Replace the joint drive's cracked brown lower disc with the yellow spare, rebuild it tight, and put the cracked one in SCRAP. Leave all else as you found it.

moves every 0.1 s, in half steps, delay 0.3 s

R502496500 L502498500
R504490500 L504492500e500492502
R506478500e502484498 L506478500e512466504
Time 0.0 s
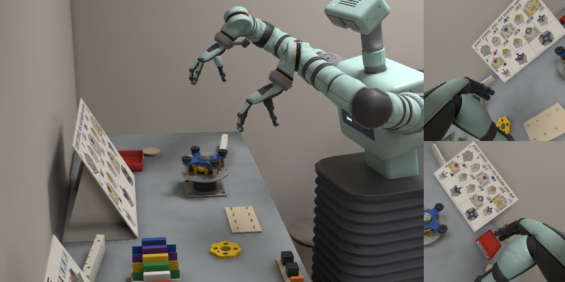C520 R500639783500600500405500468081t513490603i518589604m503589605e547618858 L533644687500600500595500532081t513510603i518411604m503410605e594615632

R506464502500500502500e504470498 L506462502500500502500e518448508
R506452502e506458498 L506450502e518440510
R506442500e506448496 L506442500e518436512
R504448500e504452494 L504450500e516442510
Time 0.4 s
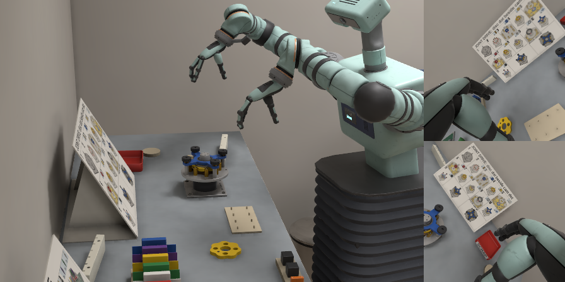C520 R500635783500600500405500468081t513490603i518589604m503589605e548614858 L533640688500600500595500532081t513510603i518411604m503410605e597608633

R502456498e504458496 L502458500e512450510
R500466498e504462498 L500464498e508460508
R500460500e506460498 L500460498e508458508
R502460500e506460498 L502460500e508458508
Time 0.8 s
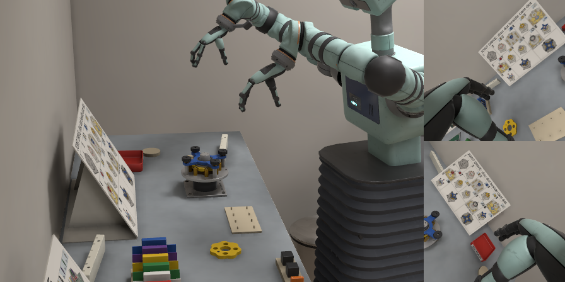C520 R501624783499600500405499468081t513490603i518589604m503589605e550603857 L534628688499600500595501532081t513510603i518411604m503410605e601594635

R504464500e504464498 L504464500e506462506
R502460500e504460496 L502460500e506458508
R500462498e504460496 L502464500e506460508
R500468498e502466496 L502470498e504466506
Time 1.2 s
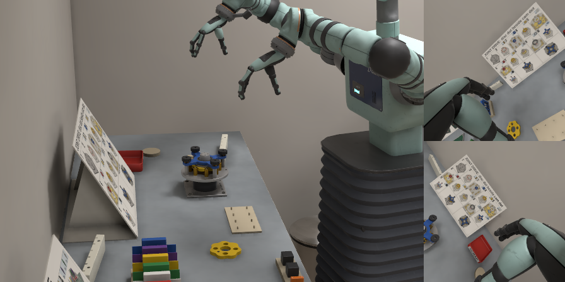C520 R501616783500600500405500468081t513490603i518589604m503589605e551594857 L534621688499600500595500532081t513510603i518411604m503410605e603585637

R500470498e502464498 L500470498e504464506
R500476498500500500500e504464500 L500474498500500500500e502464506
R502488500e502480498 Le500480504
R502496500 L502498500
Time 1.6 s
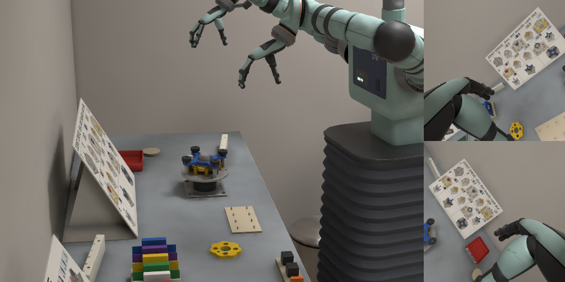C520 R500609783500600500405500468081t513490603i518589604m503589605e552585856 L533613687499600500595500532081t513510603i518411604m503410605e605576638

hold
hold
hold
hold
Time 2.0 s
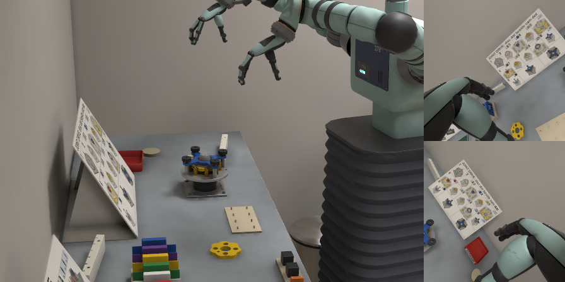C520 R500608783500600500405500468081t513490603i518589604m503589605e553583856 L533613688500600500595500532081t513510603i518411604m503410605e605573638

B502504498
B508513494
B514523489
B520532484
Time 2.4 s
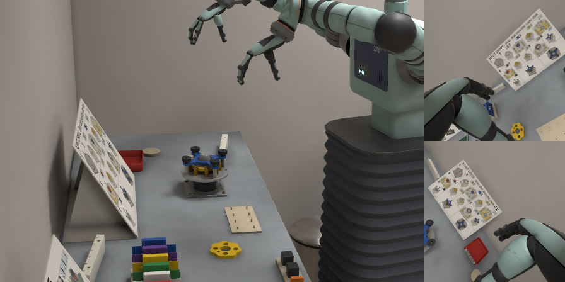C520 R500608783500600500405500468081t513490603i518589604m503589605e553583856 L533612688500600500595500532081t513510603i518411604m503410605e605573638

B526540480
B530546476
B533550474
B534553473
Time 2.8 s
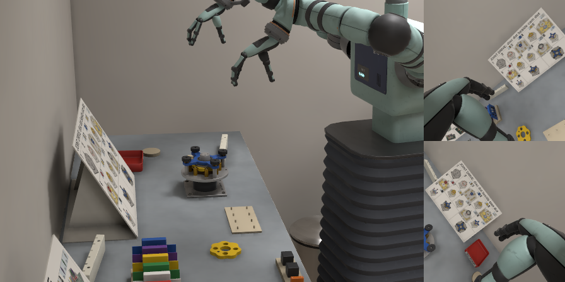C520 R497608772500600500404500474081t513490603i518589604m503589605e553583843 L524612674500600500596500527081t513510603i518411604m503410605e596574624

B534553473
B533551474
B531548476
B527542479
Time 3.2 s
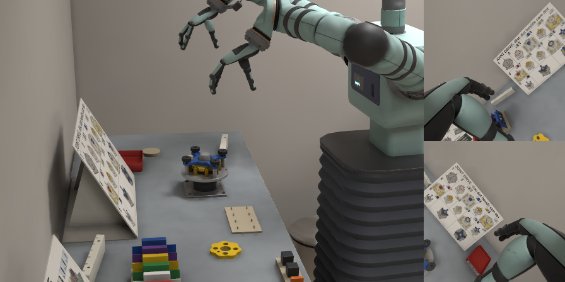C520 R492608759500600500402500481081t513490603i518589604m503589605e554583825 L512612660500600500598500519081t513510603i518411604m503410605e578573602

B521534483
B515525488
B509515493
hold
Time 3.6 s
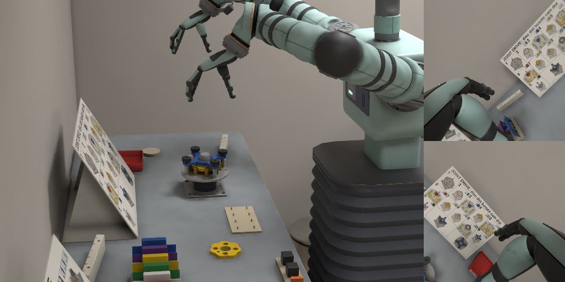C520 R486608745500600501401500487081t513490603i518589604m503589605e553583809 L500613645500600501599500513081t513510603i518411604m503410605e562573585

hold
hold
hold
hold
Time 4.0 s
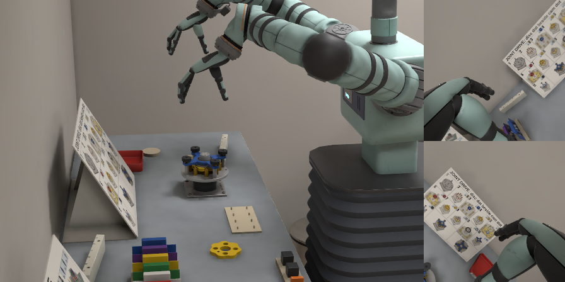C520 R486608744500600500401500488081t513490603i518589604m503589605e553583806 L499612644499600500599500512081t513510603i518411604m503410605e559573581

hold
hold
hold
hold
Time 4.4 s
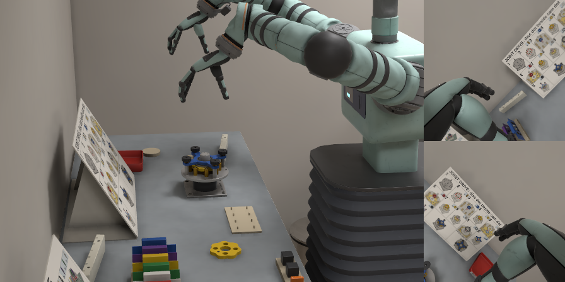C520 R486608744500600500401500488081t513490603i518589604m503589605e553583805 L498612644500600500599500512081t513510603i518411604m503410605e559573581

hold
Rt500503501i500497501m500496500 L508498490
Rt500509501i500491501m500491500 L515498476
Rt500512501i500489501m500488500 L525498457
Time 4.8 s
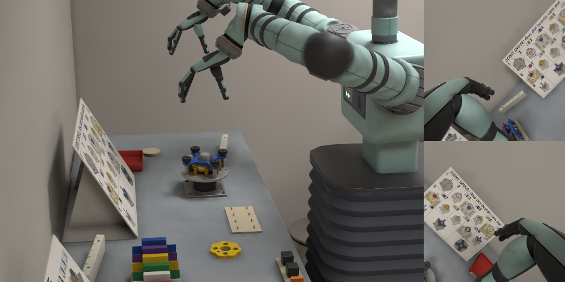C520 R486608745500600500401500488081t513490603i518589604m503589605e553583805 L499612644500600500599500512081t513510603i518411604m503410605e559573581

Rt500512500i500488500m500488500 L533496443
Rt500510500i500490500m500488500 L542496431
Rt500511500i500489500m500488500 L546498423
Rt500507500i500497500m500498500 L542496429
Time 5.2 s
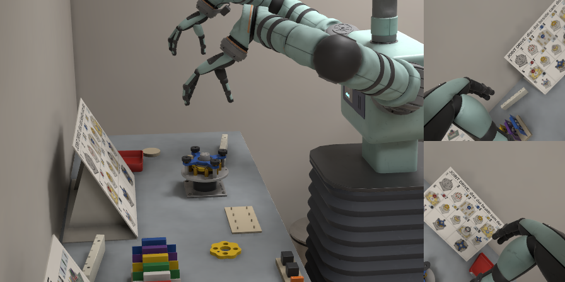C520 R486608744500600500401500488063t513502605i518577606m503577605e553583805 L503612636499600500599501512081t513510603i518411604m503410605e566574575

Rt501525496i500486498m500493499 L535498441
Rt500502500i500497500m500496500 L523498459
Rt501510498i500491499m500493499 L515496476
Rt500492501i500503500m500499500 L508496490
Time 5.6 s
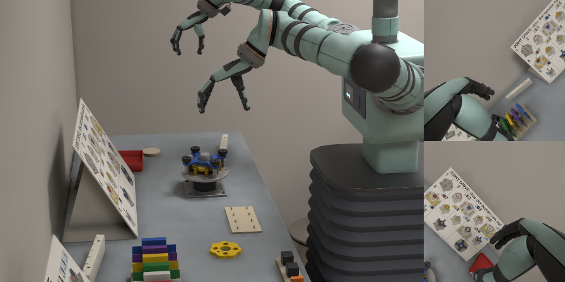C520 R486608744500600500401500488039t513516604i518566605m503568605e553583805 L512612621499600500599501512081t513510603i518411604m503410605e582576565

hold
hold
hold
hold
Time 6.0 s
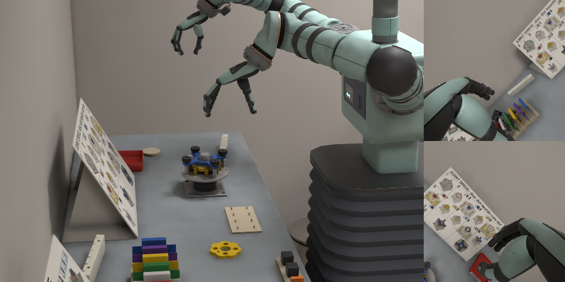C520 R486608744500600500401500488034t513517604i518563605m503564605e553583805 L513612617499600500599501512081t513510603i518411604m503410605e585576563

R506494500 L504496500
hold
L504496500
L504496500
hold
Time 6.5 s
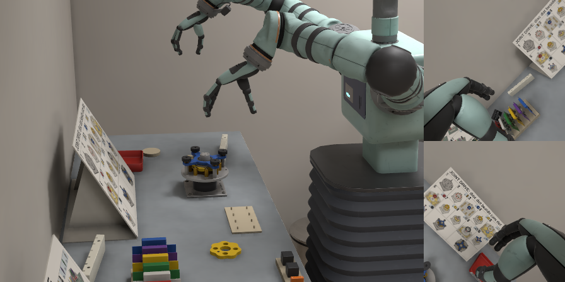C520 R486608744500600500401500488038t513514604i518565605m503564605e553583805 L513612617500600500599500512081t513510603i518411604m503410605e585576563

hold
R504498496498500500500
R506502488492502496500
R511508478482504492500
R517512464470506489500e500506502
R523516449460508483500e500506502
